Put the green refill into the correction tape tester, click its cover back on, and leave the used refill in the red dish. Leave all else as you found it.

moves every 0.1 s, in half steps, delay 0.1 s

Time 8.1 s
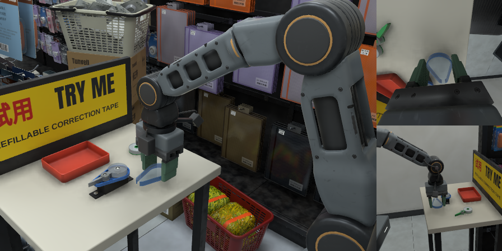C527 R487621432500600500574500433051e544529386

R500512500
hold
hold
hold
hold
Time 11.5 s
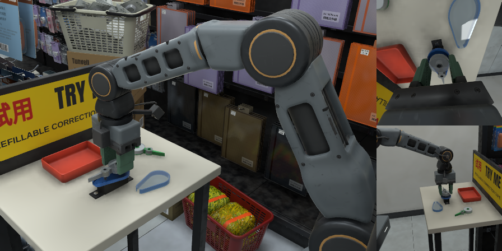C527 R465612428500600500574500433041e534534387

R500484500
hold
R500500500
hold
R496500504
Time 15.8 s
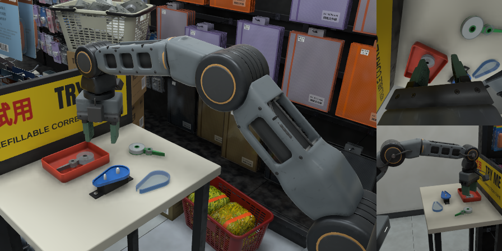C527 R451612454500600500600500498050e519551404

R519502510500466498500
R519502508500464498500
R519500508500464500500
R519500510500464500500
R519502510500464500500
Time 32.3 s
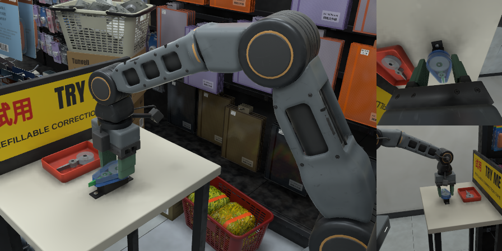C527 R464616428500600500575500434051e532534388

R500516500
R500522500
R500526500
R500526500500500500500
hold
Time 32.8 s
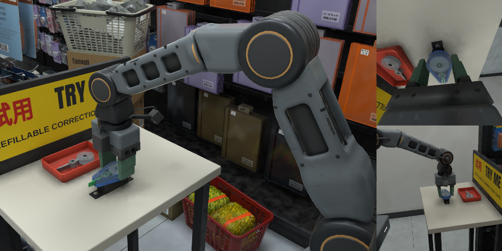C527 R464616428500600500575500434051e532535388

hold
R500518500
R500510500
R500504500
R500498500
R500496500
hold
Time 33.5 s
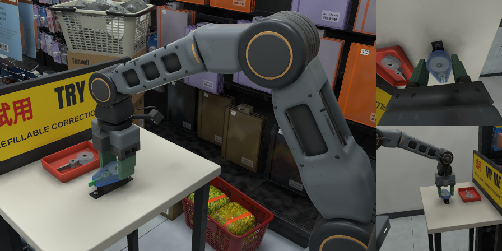C527 R464616428500600500575500434051e532535388

hold
R500500500
hold
hold
hold
R500500500500500500512
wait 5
R500490500
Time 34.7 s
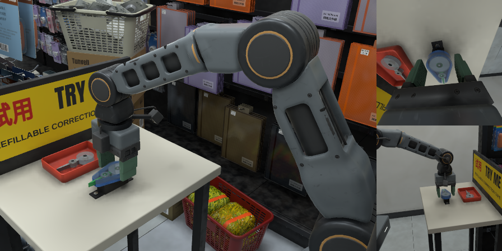C527 R464616428500600500575500434063e532535388

R500470500
R504446498
R511426493
R523420486500500500511
R532428481
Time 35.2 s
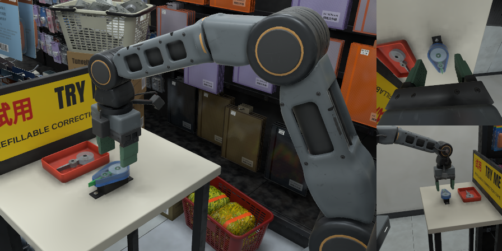C527 R465605427500600500575500434063e536532386

R534444479500500500517
R527460483
R515476488
R506490495
hold
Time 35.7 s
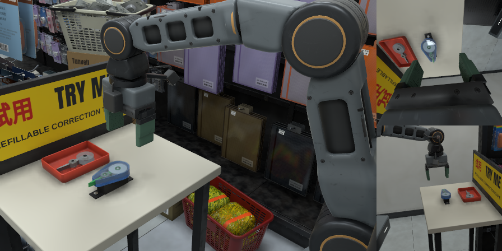C527 R472591422499600500575501434080e545528380

hold
hold
hold
hold
hold
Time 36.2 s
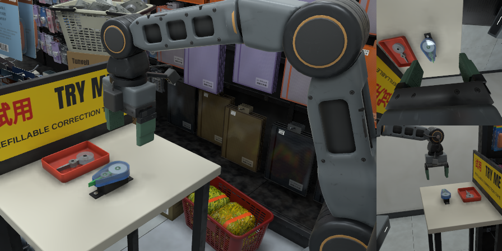C527 R472591422500600500575500434080e545528380

hold
hold
hold
hold
hold
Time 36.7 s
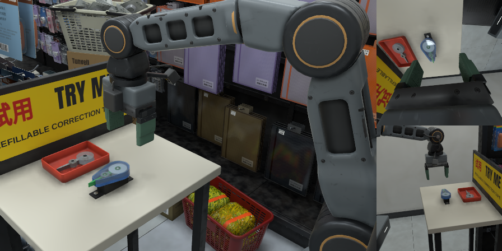C527 R472591422500600500575500434080e545528380

done
